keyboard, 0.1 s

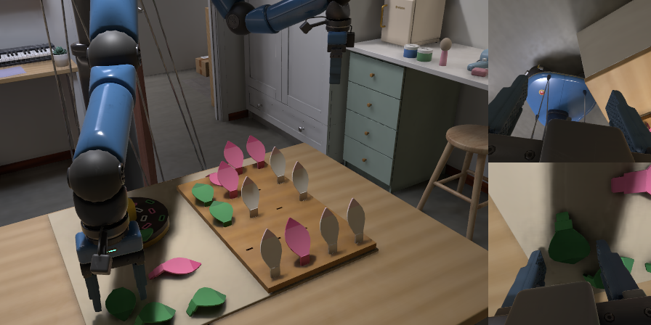R -222 541 598, 0 100 0, 94 0 35, 62. L 244 390 1303, 0 100 0, -19 0 -98, 94. Base. Camera 581, -1 45 89, 100 3 0

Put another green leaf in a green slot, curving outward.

R> f4
